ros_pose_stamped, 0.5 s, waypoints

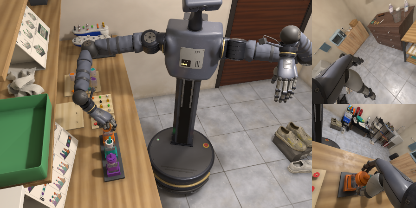R 426 -403 122, 0 1 -100, 8 100 1, 54, tips 15 12 124, 24 82 126, 6 82 125, -10 40 66, -21 40 59. L 421 354 471, 0 0 -100, -100 0 0, 96, tips 15 12 123, 21 -106 124, 4 -106 125, -13 -107 122, -28 -104 102. Base. Camera 1352 -10 1184, -73 -10 -68, -15 99 1
right_pose: {position: {x: 0.4256, y: -0.4028, z: 0.1222}, orientation: {x: 0.042, y: 0.999, z: 0.003, w: 0.000}}
right_gripper: {position: 0.0544}
right_thumb: {thumb_x: 0.0150, thumb_y: 0.0122, thumb_z: 0.1243}
right_index: {index_x: 0.0243, index_y: 0.0816, index_z: 0.1257}
right_middle: {middle_x: 0.0058, middle_y: 0.0816, middle_z: 0.1253}
right_ring: {ring_x: -0.0101, ring_y: 0.0404, ring_z: 0.0657}
right_little: {little_x: -0.0211, little_y: 0.0396, little_z: 0.0592}
left_pose: {position: {x: 0.4209, y: 0.3539, z: 0.4710}, orientation: {x: 0.707, y: -0.707, z: 0.000, w: 0.000}}
left_gripper: {position: 0.0960}
left_thumb: {thumb_x: 0.0150, thumb_y: 0.0120, thumb_z: 0.1231}
left_index: {index_x: 0.0211, index_y: -0.1057, index_z: 0.1242}
left_middle: {middle_x: 0.0040, middle_y: -0.1062, middle_z: 0.1253}
left_ring: {ring_x: -0.0125, ring_y: -0.1069, ring_z: 0.1215}
left_little: {little_x: -0.0281, little_y: -0.1044, little_z: 0.1022}
base: {forward: 0.0000, left: 0.0000, turn_left: 0.000}

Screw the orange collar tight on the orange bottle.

right_pose: {position: {x: 0.4249, y: -0.4026, z: 0.1218}, orientation: {x: -0.144, y: 0.990, z: -0.001, w: 0.000}}
right_gripper: {position: 0.0550}
right_thumb: {thumb_x: 0.0149, thumb_y: 0.0113, thumb_z: 0.1243}
right_index: {index_x: 0.0243, index_y: 0.0815, index_z: 0.1257}
right_middle: {middle_x: 0.0057, middle_y: 0.0815, middle_z: 0.1253}
right_ring: {ring_x: -0.0101, ring_y: 0.0402, ring_z: 0.0657}
right_little: {little_x: -0.0210, little_y: 0.0397, little_z: 0.0588}
left_pose: {position: {x: 0.4208, y: 0.3541, z: 0.4708}, orientation: {x: 0.707, y: -0.707, z: 0.000, w: 0.000}}
base: {forward: 0.0002, left: -0.0001, turn_left: 0.000}
